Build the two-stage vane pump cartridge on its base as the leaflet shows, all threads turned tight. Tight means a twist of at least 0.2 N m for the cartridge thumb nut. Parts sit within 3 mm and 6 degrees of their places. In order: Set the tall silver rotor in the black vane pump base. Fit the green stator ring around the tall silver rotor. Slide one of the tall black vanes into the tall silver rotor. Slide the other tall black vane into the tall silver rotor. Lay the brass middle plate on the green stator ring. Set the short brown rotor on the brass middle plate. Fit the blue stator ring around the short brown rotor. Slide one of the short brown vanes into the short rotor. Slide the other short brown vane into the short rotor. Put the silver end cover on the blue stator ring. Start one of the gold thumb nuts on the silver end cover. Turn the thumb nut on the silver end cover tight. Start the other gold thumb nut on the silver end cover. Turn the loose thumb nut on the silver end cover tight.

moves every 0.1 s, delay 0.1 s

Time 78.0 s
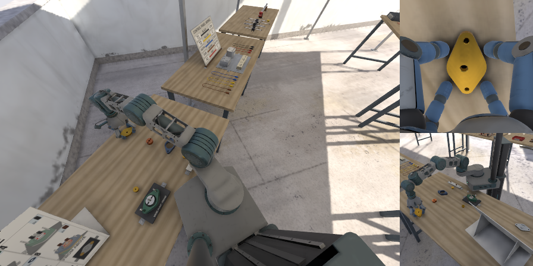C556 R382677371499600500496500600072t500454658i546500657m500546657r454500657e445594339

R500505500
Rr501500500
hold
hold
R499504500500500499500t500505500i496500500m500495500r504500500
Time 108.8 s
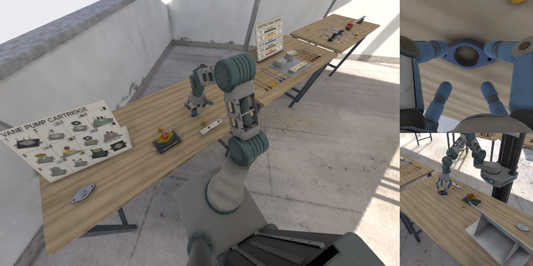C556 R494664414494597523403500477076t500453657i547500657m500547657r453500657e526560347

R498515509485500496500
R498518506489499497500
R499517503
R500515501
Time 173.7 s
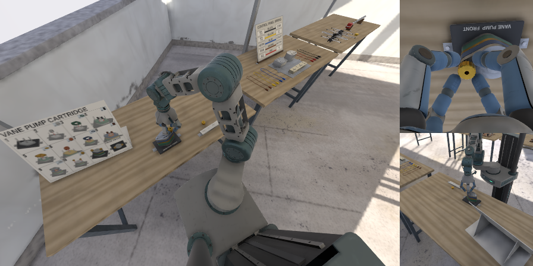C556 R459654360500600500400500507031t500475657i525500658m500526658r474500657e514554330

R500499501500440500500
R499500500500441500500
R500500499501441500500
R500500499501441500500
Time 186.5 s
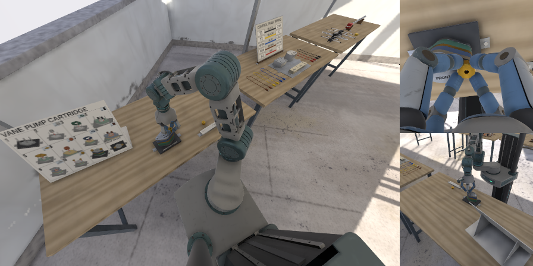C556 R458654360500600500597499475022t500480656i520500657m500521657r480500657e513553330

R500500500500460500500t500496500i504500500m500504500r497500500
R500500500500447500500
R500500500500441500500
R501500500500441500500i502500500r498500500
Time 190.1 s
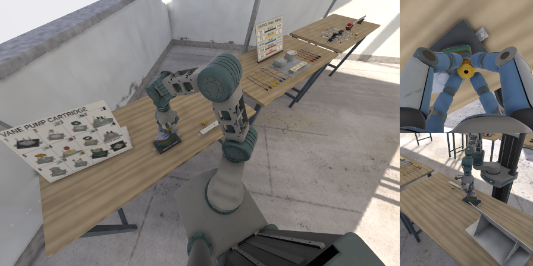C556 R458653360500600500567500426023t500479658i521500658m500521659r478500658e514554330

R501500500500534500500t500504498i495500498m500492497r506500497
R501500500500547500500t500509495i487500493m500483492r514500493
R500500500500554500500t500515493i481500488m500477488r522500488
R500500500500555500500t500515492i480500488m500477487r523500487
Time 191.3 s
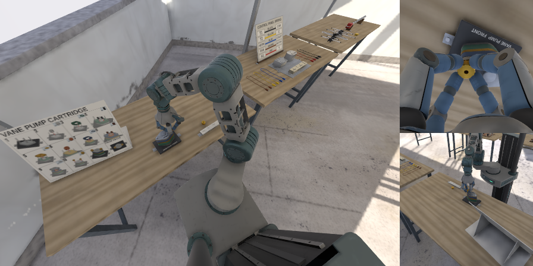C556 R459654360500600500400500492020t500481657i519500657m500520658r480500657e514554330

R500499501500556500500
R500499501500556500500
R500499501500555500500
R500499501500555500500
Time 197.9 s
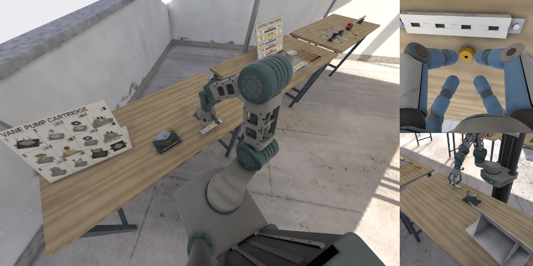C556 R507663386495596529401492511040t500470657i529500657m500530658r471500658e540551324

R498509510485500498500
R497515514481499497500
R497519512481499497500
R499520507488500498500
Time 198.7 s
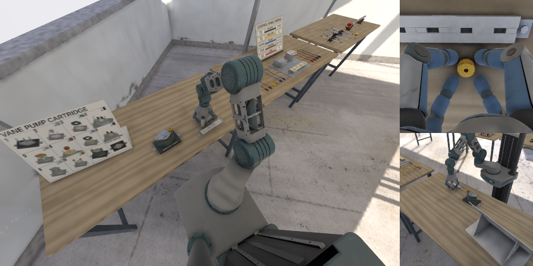C556 R506675391500600500401500511040t500470657i529500657m500530658r471500658e532561344

R500502500500500500500
hold
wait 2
Rt500504500i495500500m500495500r505500500
hold
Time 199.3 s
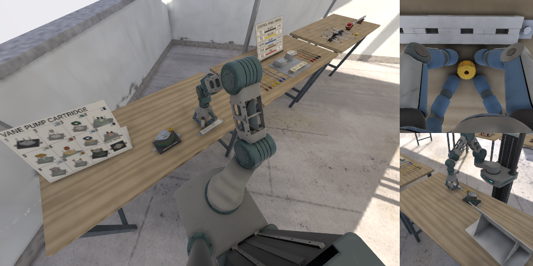C556 R506676391500600500401500511040t500470657i529500657m500530658r471500658e532562345

Ri495500500m500495500r505500500
Rt500504500i495500500m500495500r505500500
Rt500504501i495500500m500495500r505500500
Ri495500500m500495500r505500500
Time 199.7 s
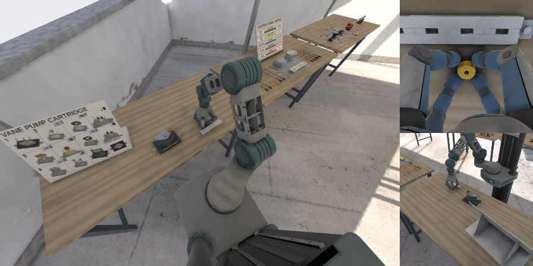C556 R506676391500600500401500511028t500476657i523500657m500523658r477500658e532562345

Rt500504500i495500500m500495500r505500500
Rt500506500i500500499m500499500r501500500
Rt500502499i498500499m500498499r503500499
Rt500505498i491500496m500491496r510500496
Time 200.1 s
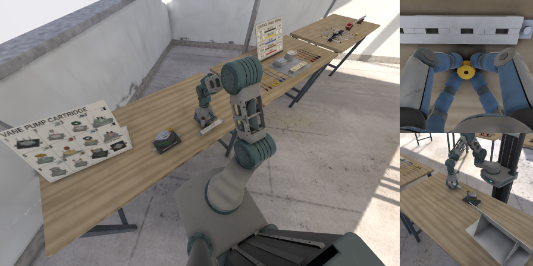C556 R506676391500600501401500511023t500479658i522500658m500522658r479500658e532562345

Rt500509495i483500493m500483492r516500492
Rt500512494i480500490m500479489r520500489
R499494499500499500500
R498484498501496500500m500481490
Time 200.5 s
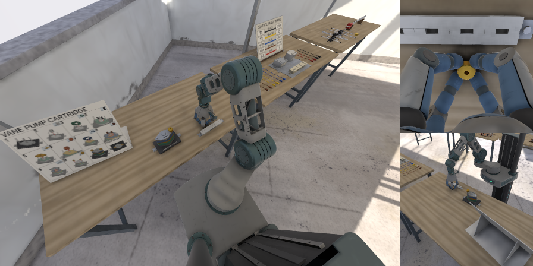C556 R506676390500600500401500511020t500480657i520500657m500520657r481500657e532561344

R490473493506487500500
R479465485514477501500
R471465478520469501500
R469470476524466501500
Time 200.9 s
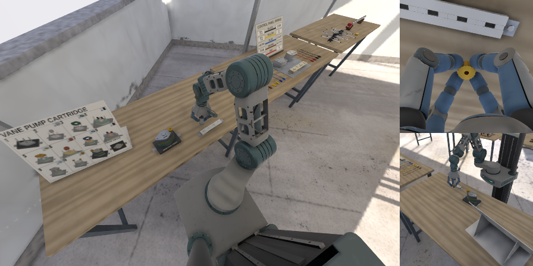C556 R500664387497599514401499487020t500480657i520500657m500520657r481500657e534556335

R468476477525465499500
R468479476524464497500
R467481476521463494500
R467483477517462491500
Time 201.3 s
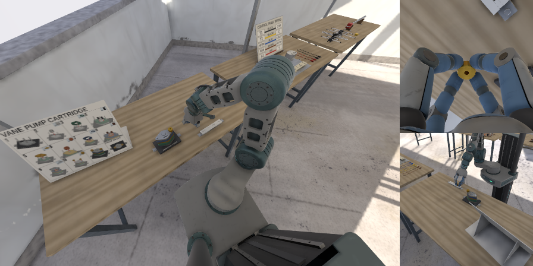C556 R485653376482588545425517436020t500480657i520500657m500520657r481500657e540549316

R466484477512461488500
R465484477507461485500
R464485478502462483500
R464486479497463481500
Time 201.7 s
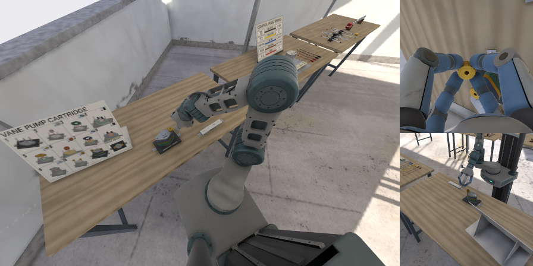C556 R472647367474586544469536412020t500480657i520500657m500520657r481500657e541548314

R464488478492463480500
R463488478488463479500
R461490478485465480500i481501490r518501490
R459492477485467481500
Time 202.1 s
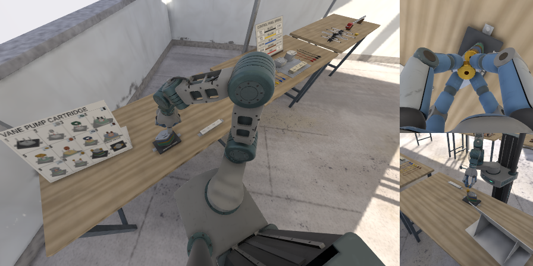C556 R455641356486598516535521409020t500480657i520500657m500520657r481500657e525549321

R462498478487471485500t500510495i481501491r518501491
R468504481491477490500i481501491r519501491
R479510487495485495500i481501491r519501491
R490513494498493498500i481501490r519501490e486509504
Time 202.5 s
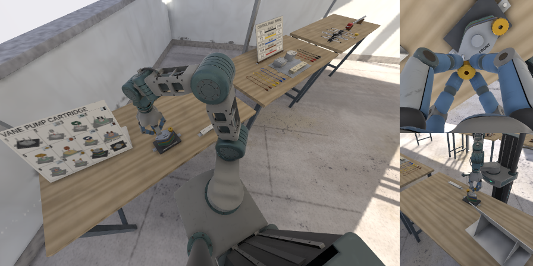C556 R442643347500600500566500425020t500480657i520500657m500520657r480500658e507553326

R498512498500498500500i481501490r519501490
Ri481501490r519501490
Ri481501490r519501490
R500500500i481502490r519502490
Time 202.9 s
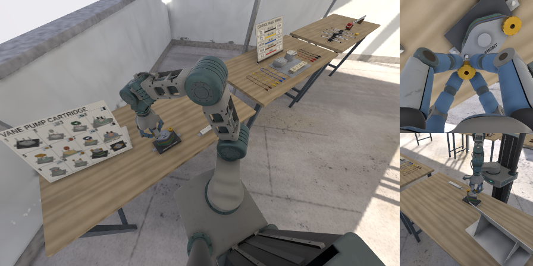C556 R441646347500600500568500427020t500480657i520500657m500520657r480500658e506554326

Ri481502490r519502490
R501500500500499500500i481502490r519502490
R501501500500496500500i481502490r519502490
R501502501500492500500i481502490r519502490
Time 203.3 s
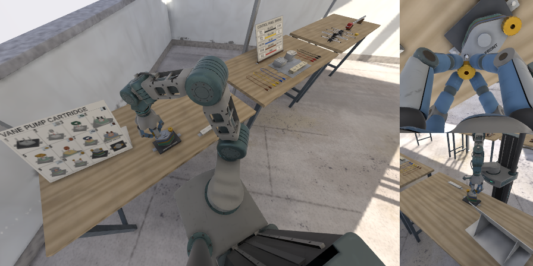C556 R442646347500600500570500428020t500480657i520500657m500520657r480500658e506554326

R501503501500492500500i481502490r519502490
R500505500500493500500i481502490r519502490
R500506500500493500500i481502490r519502490
R500506500500493500500i481502490r519502490
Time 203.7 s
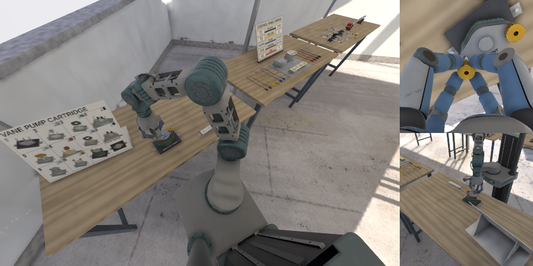C556 R442648347500600500577500437020t500480657i520500657m500520657r480500658e505555327

R500505500500494500500i481502490m501481490r519502490
R500505500500494500500i481502490m501481490r519502490
R500505500500493500500i481502490m501481490r519502490
R500506500500493500500i481502490r519502490
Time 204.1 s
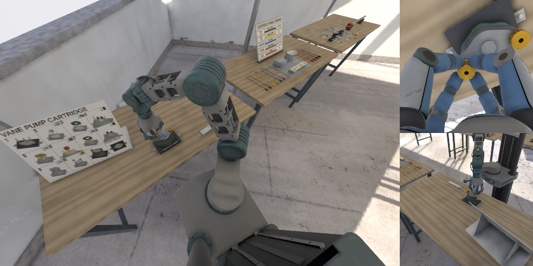C556 R442650347500600500583500444020t500480657i520500657m500520657r480500658e504555327

R500506500500494500500i481502490r519502490
R500506500500496500500i481502490r519502490
R501505500500498500500i481502490r519502490
R501505500i481502490r519502490
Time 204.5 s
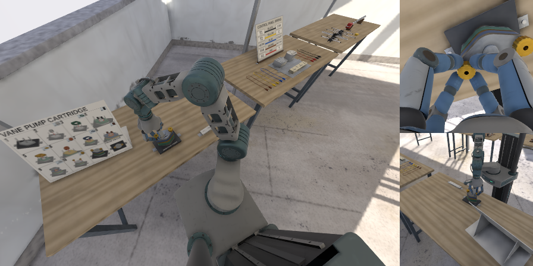C556 R442653347500600500587500450020t500480657i520500657m500520657r480500658e503556327

R500505500i481502490r519502490
Ri481502490m501481490r519502490
R500500500i481502490m501481490r519502490
Ri481502490m501481490r519502490
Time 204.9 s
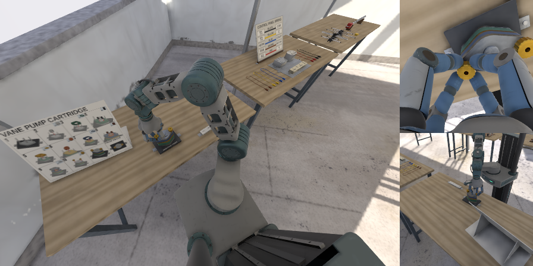C556 R441654347500600500587500450020t500480657i520500657m500520657r480500658e503556327

Ri481502490m501481490r519502490
Ri481502490m501481490r519503490
Ri481503490m501481490r519503490
Ri481503490m501481490r519503490
Rt500511495i480503489m501480489r520503489
R501500500500509500500i479503488m501478488r521503488
R501501500500521500500t500512494i478503488m501478488r522503488
R500501500500535500500i478503488m501478488r522503488
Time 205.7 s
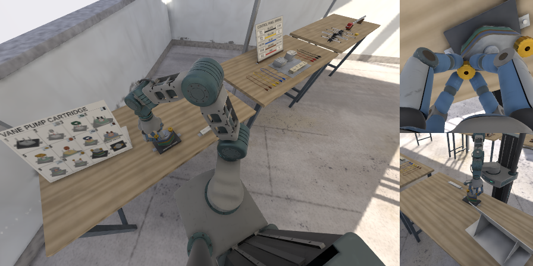C556 R442653347500600500584500446020t500480657i520500657m500519657r480500657e503556327

R500501500500547500500i479503488m501478488r522503488
R500501500500553500500i479503488m501478488r522503488
R501501500500555500500i479503488m501478488r522503488
R501501500500556500500i479503488m501478488r522503488
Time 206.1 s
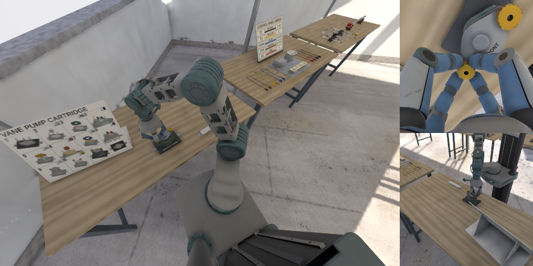C556 R441654347500600500537500407020t500480657i520500657m500519657r481500657e503555327

R500501500500556500500i479503489m501478488r522503488
R501501500500555500500i479503489m501478488r522503488
R501501500499555500500i479503489m501478488r522503488
R500501500499556500500i479503489m501478488r522503488e500502501
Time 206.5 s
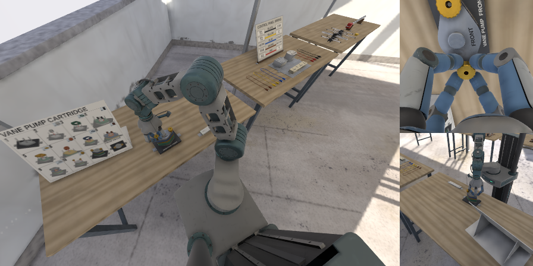C556 R442654347500600500449500414020t500480657i520500657m500519657r480500657e503555327

R500501500500556500500i479503489m501478488r522503488
R501501500500555500500i479503489m501478488r522503488
R501501500499555500500t500511495i479503489m501478488r522503488
R500501500499555500500i479503489m501478488r522503488
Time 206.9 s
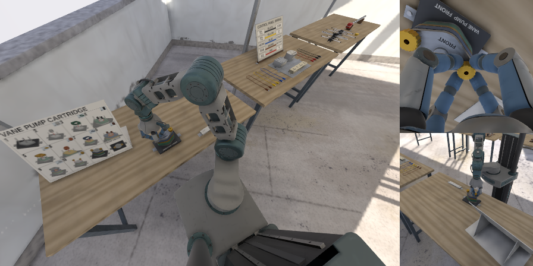C556 R442653347499600500403500477020t500480657i520500657m500520657r480500657e503554327

R500501500500555500500i479503489m501478488r522503488
R500501500500556499500i479503489m501478488r522503488
R500501500499556500500i479503489m501478488r522503488
R501501500499555500500i479503489m501478488r522503488e501503502
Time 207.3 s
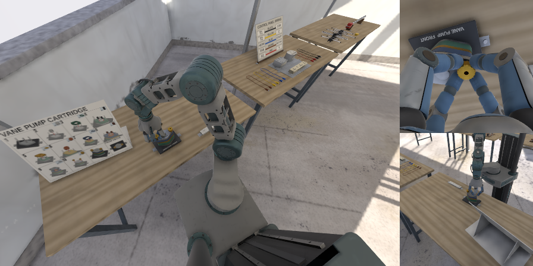C556 R441653347500600500417500555020t500480657i520500657m500519657r481500657e502554327

R501501500500555500500i479503489m501478488r522503488
R500501500500555500500i479503489m501478488r522503488
R500501500500556500500i478503488m501478488r522503488
R500501500500556501500i478503488m501478488r522503488
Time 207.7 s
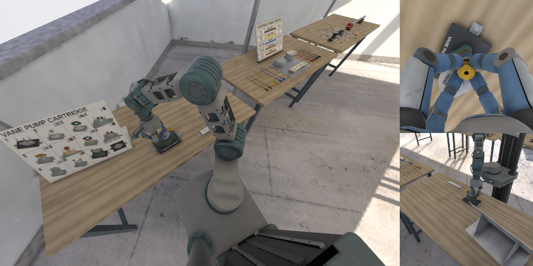C556 R442654347500600500472500596020t500480657i520500657m500519657r481500657e502555327

R500501500500555501500i478503489m501478488r522503488
R500501500500555500500i479503488m501478488r522503488
R500501500499555500500i478503488m501478488r522503488
R500501500500555500500i478503488m501478487r522503488
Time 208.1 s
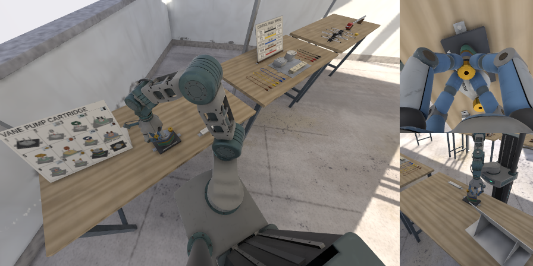C556 R442654347500600500559500581020t500480657i520500657m500519657r481500657e501554327

R500501500500556500500i479503488m501478488r522503488
R500501500500556500500i479503489m501478488r522503488
R500501500500554500500i478503488m501478488r522503488
R500501500500537500500i479503488m501478488r522503488
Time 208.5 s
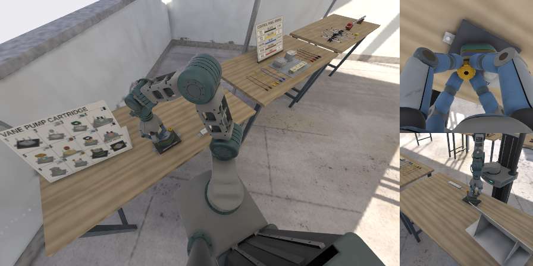C556 R442654347500600500597500523020t500480657i520500657m500519657r481500657e501553327

R500501500500516500500i479503488m501478488r522503488
Ri479503488m501478488r522503488
Ri479503489m501478488r522503488
Ri479503489m501478488r522503488
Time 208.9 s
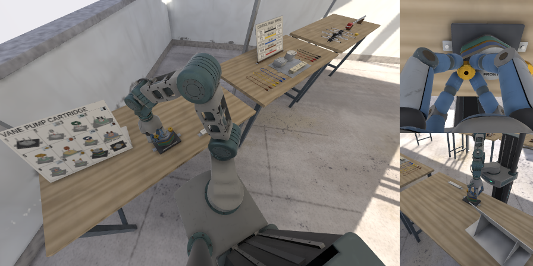C556 R442654347500600500599500489020t500480657i520500657m500519657r481500657e501553327

R500500500500500500500i479503489m501478488r522503488
Ri479503489m501478488r522503488
Ri478503489m501478488r522503488
Ri478503489m501478488r522503488
Ri478503488m501478488r522503488
R500500500i478503488m501478488r522503488
Ri478503488m501478488r522503488
Ri478503488m501478488r522503488
Rt500509496i482503491m501482491r518503491
R500500500500499500500t500503499i493501497m500493497r507501497
R500501500500496500500t500499500i501500500m500501500r499500500
R500501500500488500500t500497500i503500500m500503500r497500500
R500501500500477500500t500496500i504500500m500504500r496500500
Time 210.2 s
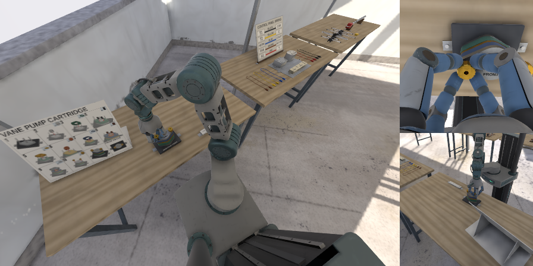C556 R442654347500600500600500494023t500479657i521500658m500521658r479500658e501553327

R500501500500462500500
R500500500500449500500t500499500
R500499500500442500500t500499500m500502500r498500500
R500500500500441500500i501500500
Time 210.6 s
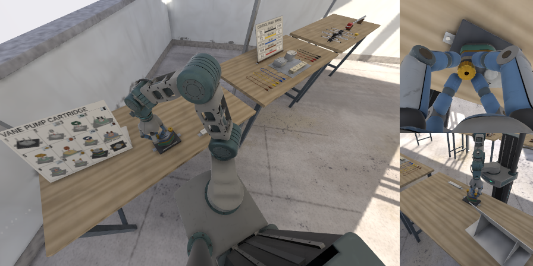C556 R442654347500600500586500552029t500475657i524500658m500524658r476500658e501553327

R500500500500441500500
R500500500500441500500
R500500500500441500500
R500500500500441500500
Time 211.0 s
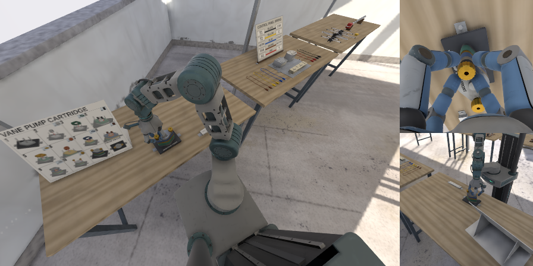C556 R442654347500600500516500599031t500475657i525500658m500525658r475500658e501553327

R500500500500440500500
R500500500500440500500
R500500500500441500500e503503501
R500500500500441499500
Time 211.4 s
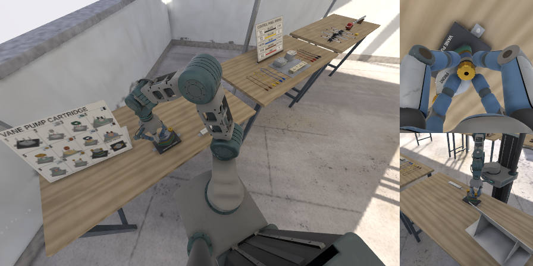C556 R442654347500600500435500576031t500475657i525500658m500525658r475500658e502554327

R501499500500441499500
R500500500500441500500
R500500500500441500500
R500500500500441500500
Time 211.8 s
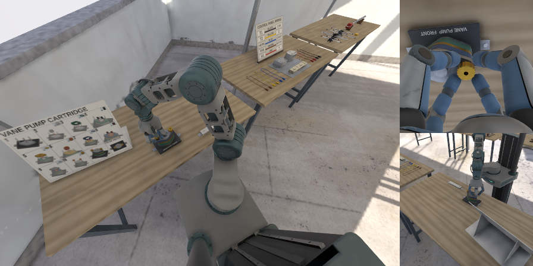C556 R442654347500600500400500500031t500475657i525500658m500525658r475500658e502554327

R499500500500441500500
R500500500500441500500
R501500500500441500500
R500500500501441500500
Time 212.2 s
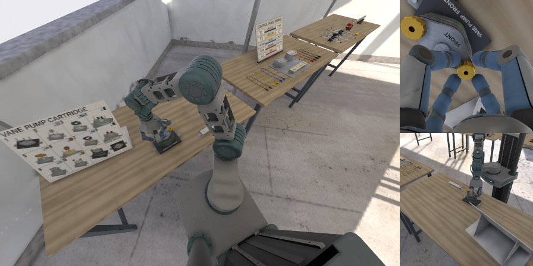C556 R442654347500600499435500424031t500475657i525500658m500525658r475500658e502554327

R499500500501440500500
R500499500500440500500e503503500
R500499500500441500500
R501499500500441500500
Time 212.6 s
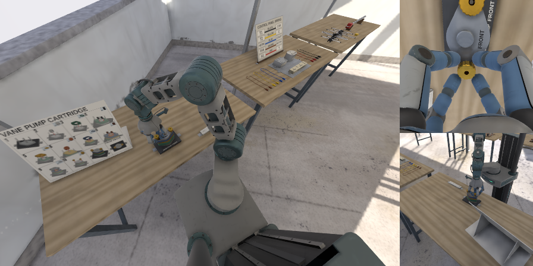C556 R442654347500600500516500401031t500475657i525500658m500525658r475500658e503555327

R500500500500441500500
R500500500500444500500
R500500500500463500500
R500500500500485500500
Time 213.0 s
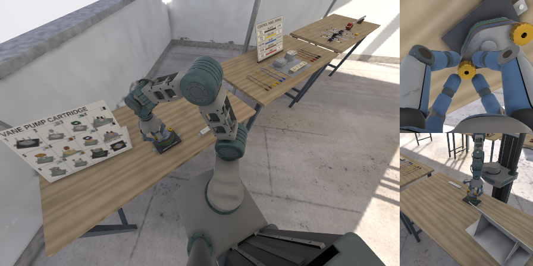C556 R441653347500600500582500443031t500475657i525500658m500525658r475500658e502555327

hold
hold
Rt500504500i495500500m500495500r505500500
R500500500500502500500t500505500r506500500
